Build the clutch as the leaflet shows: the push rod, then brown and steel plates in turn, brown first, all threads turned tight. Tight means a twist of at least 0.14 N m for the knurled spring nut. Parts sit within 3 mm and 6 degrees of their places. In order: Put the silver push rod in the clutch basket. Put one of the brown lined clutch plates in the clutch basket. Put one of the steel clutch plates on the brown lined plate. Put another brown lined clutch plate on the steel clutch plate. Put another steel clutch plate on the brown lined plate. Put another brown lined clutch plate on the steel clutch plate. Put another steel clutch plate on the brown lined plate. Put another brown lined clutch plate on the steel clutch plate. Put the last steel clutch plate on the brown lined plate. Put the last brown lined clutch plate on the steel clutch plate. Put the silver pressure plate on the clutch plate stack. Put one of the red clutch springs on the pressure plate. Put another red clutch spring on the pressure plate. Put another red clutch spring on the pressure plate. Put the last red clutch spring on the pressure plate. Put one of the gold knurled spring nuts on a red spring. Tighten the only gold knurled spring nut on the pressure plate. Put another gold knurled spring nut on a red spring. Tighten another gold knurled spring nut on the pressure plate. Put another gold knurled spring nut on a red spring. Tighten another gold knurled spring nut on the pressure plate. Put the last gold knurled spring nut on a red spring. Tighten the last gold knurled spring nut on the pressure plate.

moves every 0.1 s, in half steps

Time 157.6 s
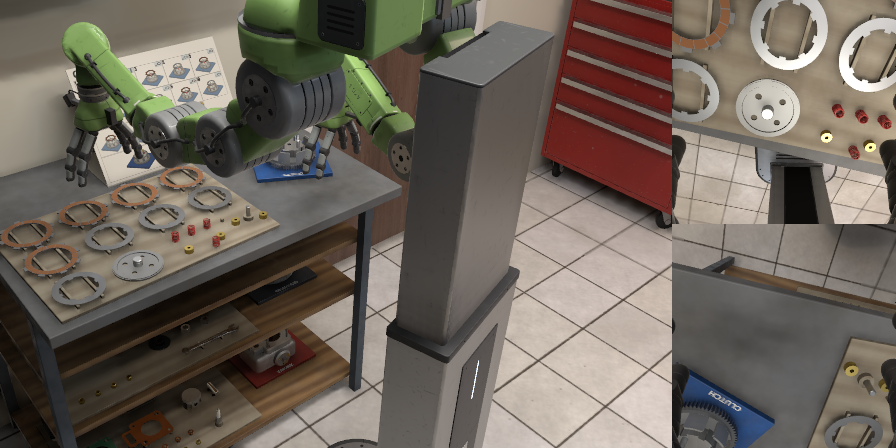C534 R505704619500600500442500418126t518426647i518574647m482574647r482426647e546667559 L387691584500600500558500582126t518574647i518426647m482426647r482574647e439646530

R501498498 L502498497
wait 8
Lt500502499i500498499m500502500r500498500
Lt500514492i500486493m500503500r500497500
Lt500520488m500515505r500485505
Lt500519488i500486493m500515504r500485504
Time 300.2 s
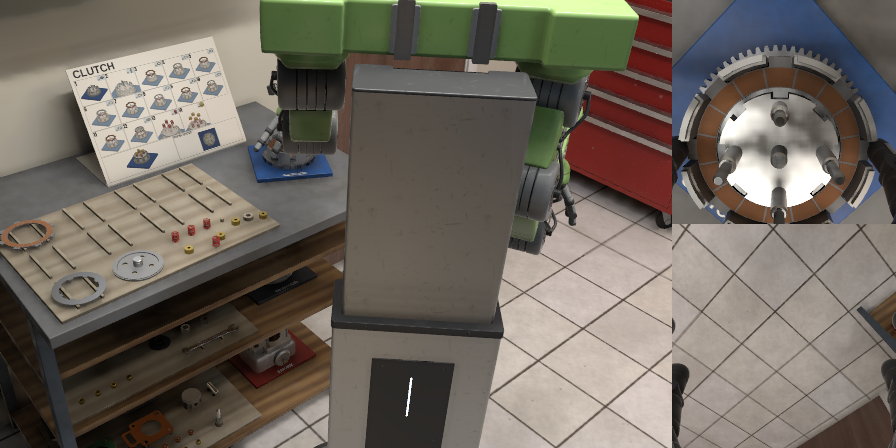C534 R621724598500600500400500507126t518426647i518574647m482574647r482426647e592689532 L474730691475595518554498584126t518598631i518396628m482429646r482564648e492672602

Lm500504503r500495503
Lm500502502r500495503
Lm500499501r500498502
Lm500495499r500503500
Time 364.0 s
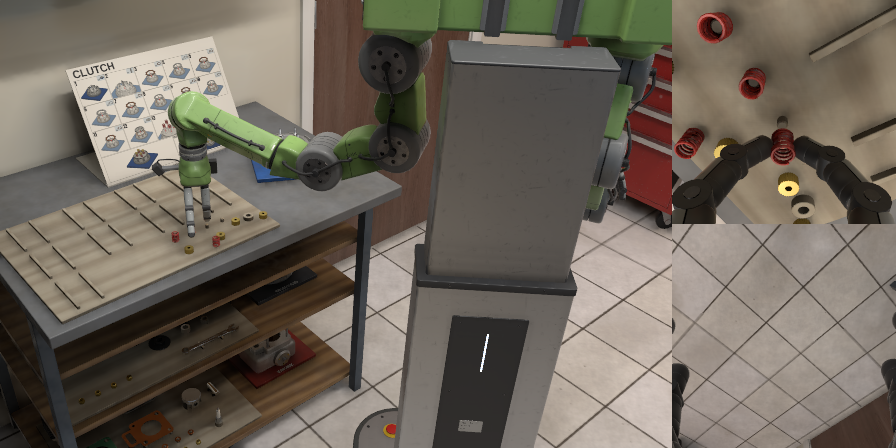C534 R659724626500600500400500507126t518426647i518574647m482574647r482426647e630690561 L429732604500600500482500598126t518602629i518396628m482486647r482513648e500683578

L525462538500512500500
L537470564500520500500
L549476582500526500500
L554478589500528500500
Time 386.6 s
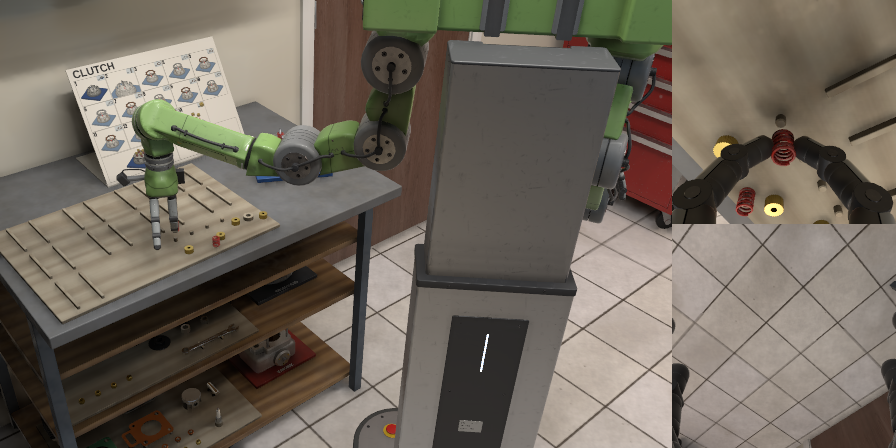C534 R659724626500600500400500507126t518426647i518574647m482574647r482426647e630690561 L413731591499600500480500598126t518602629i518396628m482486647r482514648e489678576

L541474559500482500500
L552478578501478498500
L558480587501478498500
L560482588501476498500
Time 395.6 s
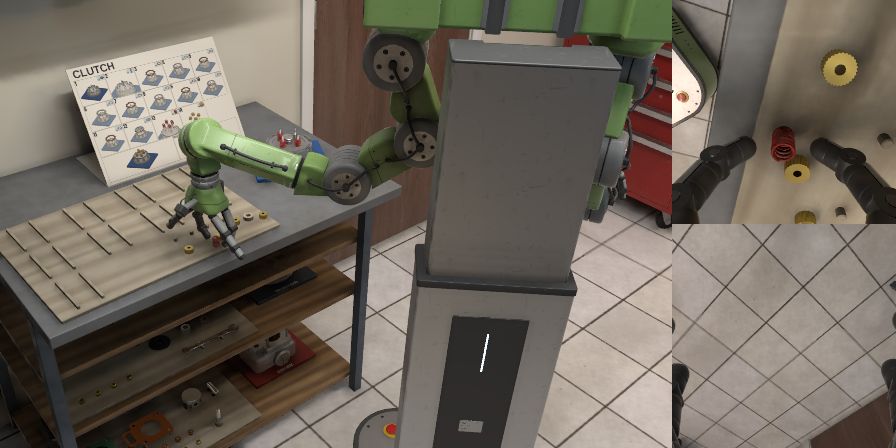C534 R659724626500600500400500507126t518426647i518574647m482574647r482426647e630690561 L438738583501600500417500556126t518602630i518396628m482474646r482526647e513686570

hold
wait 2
Lm500506502r500494502
hold
Lm500507501r500493501
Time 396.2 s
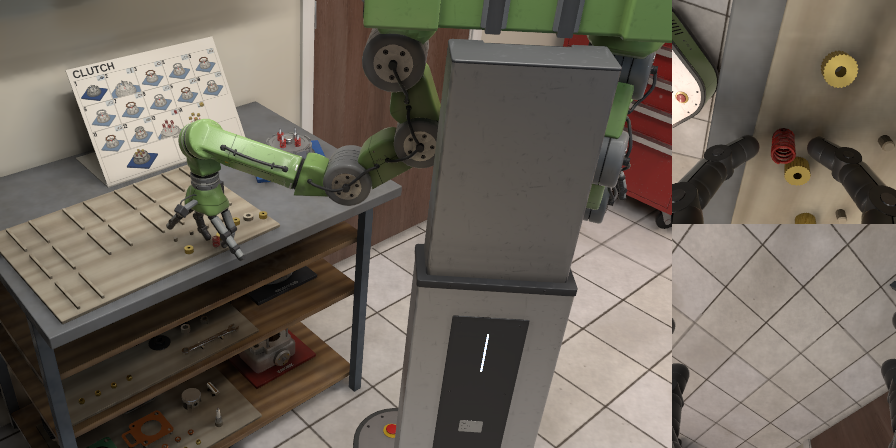C534 R659724626500600500400500507126t518426647i518574647m482574647r482426647e630690561 L438738583500600500417500556126t518602630i518396628m482476647r482524648e513687570

Lm500510499r500490499
Lm500510498r500490498
hold
Lm500505499r500495499
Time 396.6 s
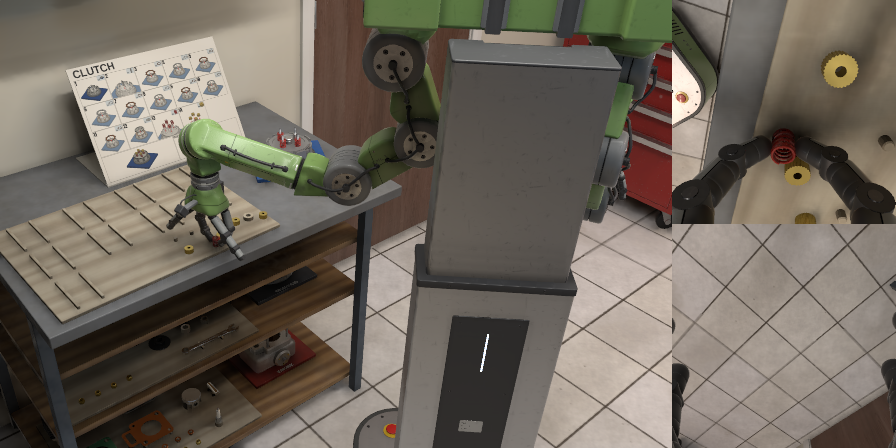C534 R659724626500600500400500507126t518426647i518574647m482574647r482426647e630690561 L438738583500600500417500556126t518602630i518396628m482485647r482515648e513687570

Lm500508498r500492498
Lt500501499m500511497r500489496
Lr500487496
Lm500512496r500487495
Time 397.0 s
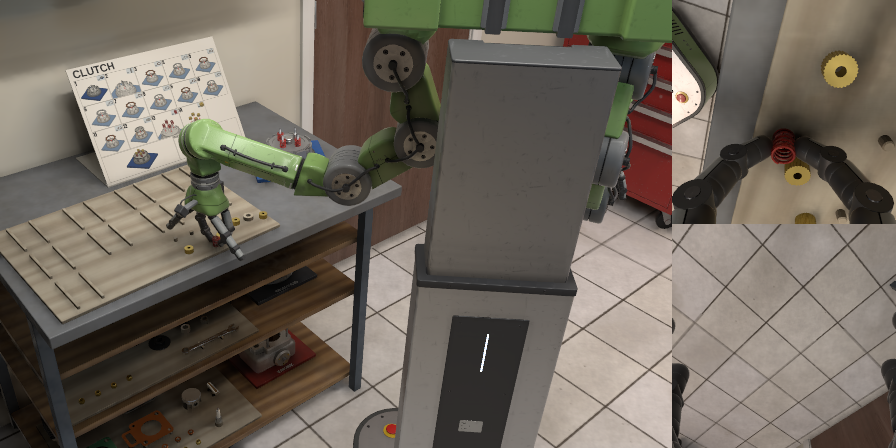C534 R659724626500600500400500507126t518426647i518574647m482574647r482426647e630690561 L438738583500600500417500556126t518602629i518396628m482486648r482514648e513687570

Lm500513495r500487495
L500496500r500487495
L500482500
L502464501
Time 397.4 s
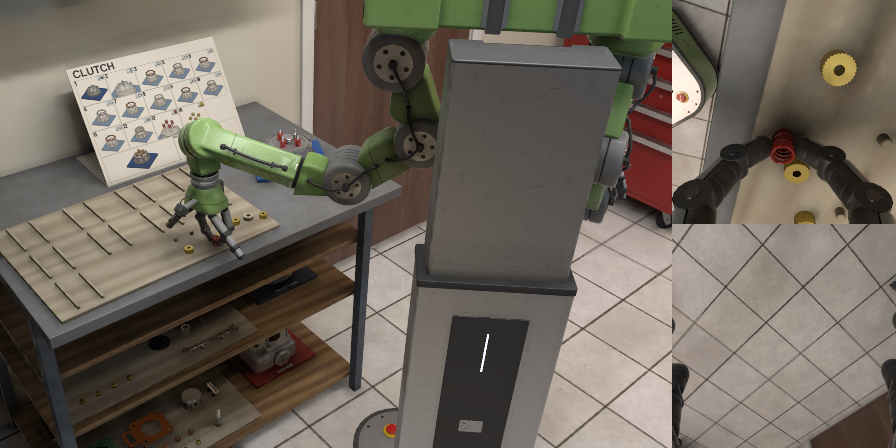C534 R659724626500600500400500507126t518426647i518574647m482574647r482426647e630690561 L438738583500600500417500556126t518602629i518396628m482486648r482514648e513686570

L505456506
L509456519
L520464547
L531472577500500500500
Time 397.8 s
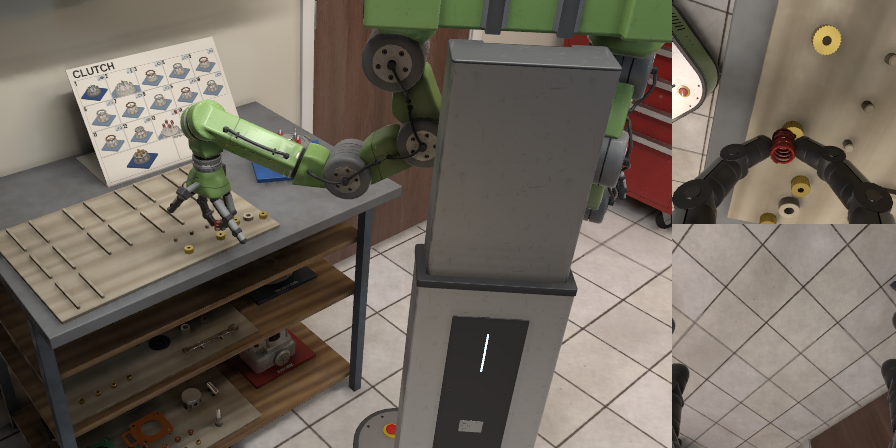C534 R659724626500600500400500507126t518426647i518574647m482574647r482426647e630690561 L439730586500600500417500556126t518602629i518396628m482486648r482514648e513683571

L537478596500498500500
L539478603
L540480605
L540480605
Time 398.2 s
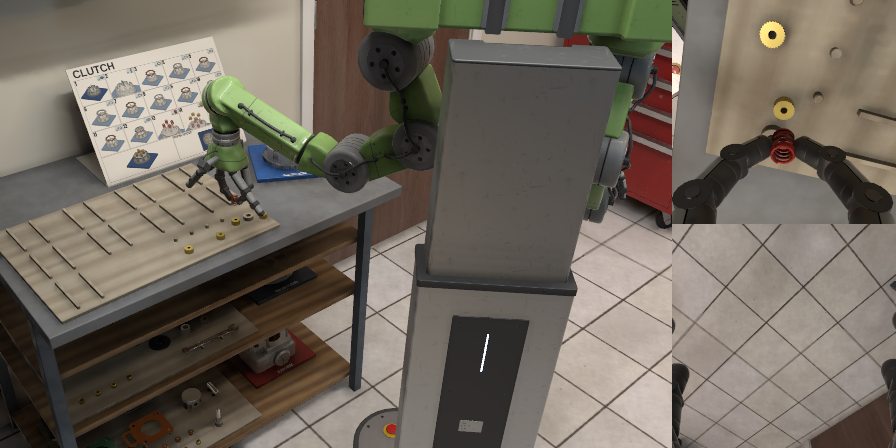C534 R659724626500600500400500507126t518426647i518574647m482574647r482426647e630690561 L447725606500600499417500555126t518602629i518396628m482486648r482514648e514682576

L540480605
L540478605503498500500
L540480605
L538480604
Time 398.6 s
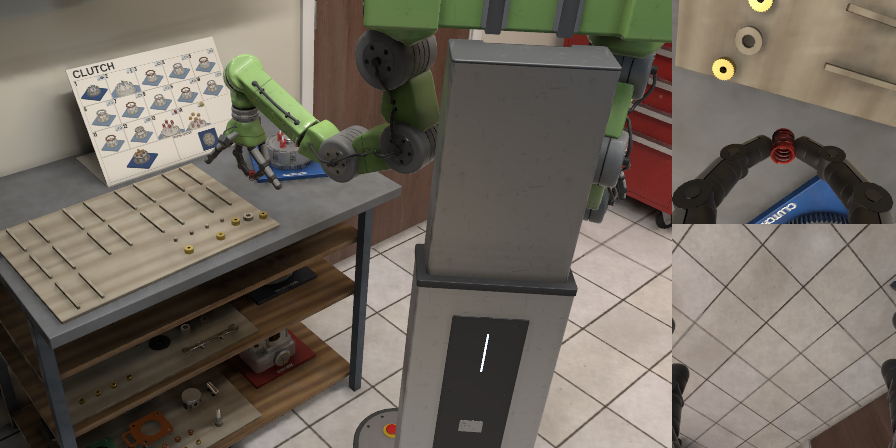C534 R659724626500600500400500507126t518426647i518574647m482574647r482426647e630690561 L456721631500600500416500554126t518602629i518396628m482486648r482514648e512681583

L538480604
L538480604
L538480607
L540482605
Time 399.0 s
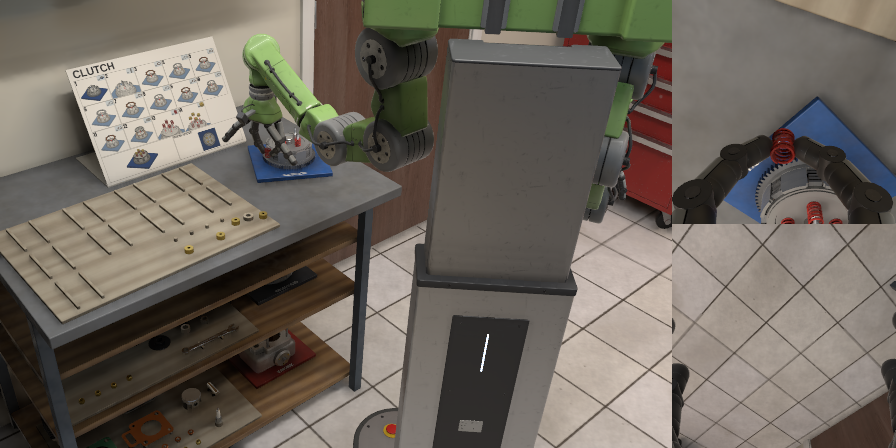C534 R659724626500600500400500507126t518426647i518574647m482574647r482426647e630690561 L464717653500600499416500554126t518602629i518396628m482486648r482514648e509678595

L540482605503498500500
L540484605
L539486603
L538490597
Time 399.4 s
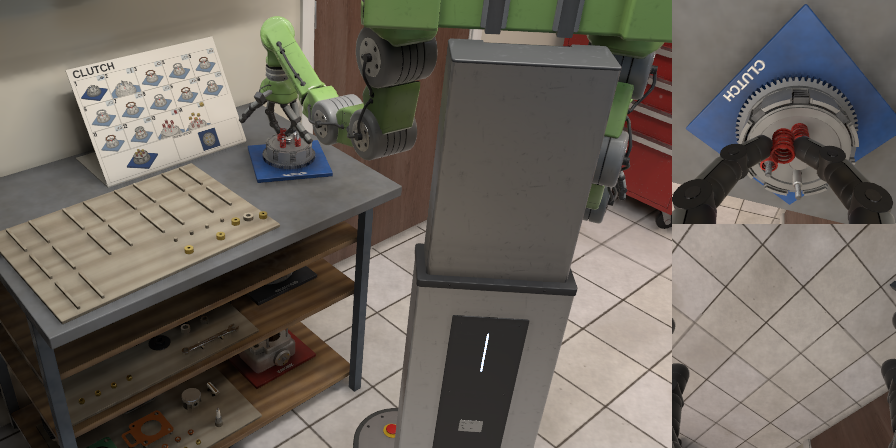C534 R659724626500600500400500507126t518426647i518574647m482574647r482426647e630690561 L472714674500600499416500554126t518602629i518396628m482486648r482514648e508674610

L533494584
L527496569502500501500
L517504545
L508508523
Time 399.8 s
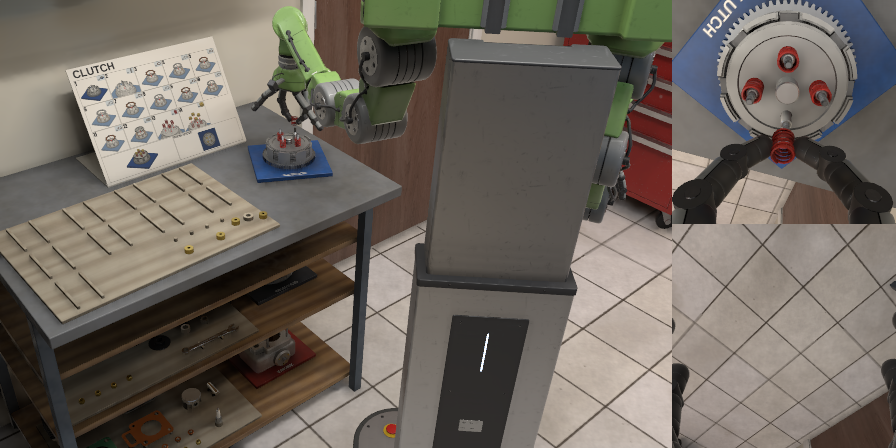C534 R659724626500600500400500507126t518426647i518574647m482574647r482426647e630690561 L478714689500600499416500554126t518602629i518396628m482486648r482514648e508670621

L502508507
hold
hold
hold
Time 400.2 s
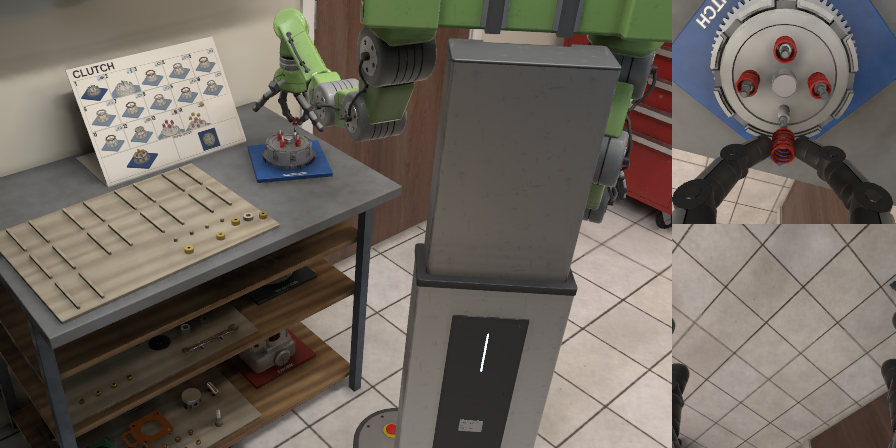C534 R659724626500600500400500507126t518426647i518574647m482574647r482426647e630690561 L478715691500600500416500554126t518602629i518396628m482486648r482514648e508671622

hold
L500510497501500498500
L500520497500500497500
L500524497
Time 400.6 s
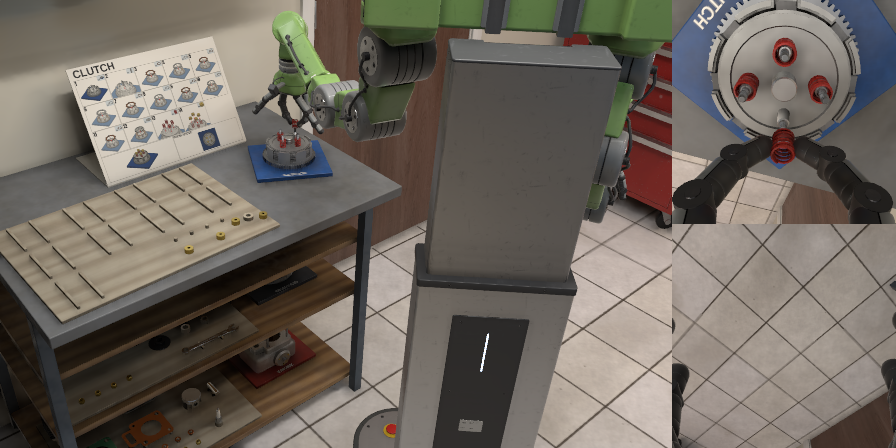C534 R659724626500600500400500507126t518426647i518574647m482574647r482426647e630690561 L478718690501600500416501554126t518602629i518396628m482486648r482514648e508672621

L500522497
L501524498
L501524498
L501520498
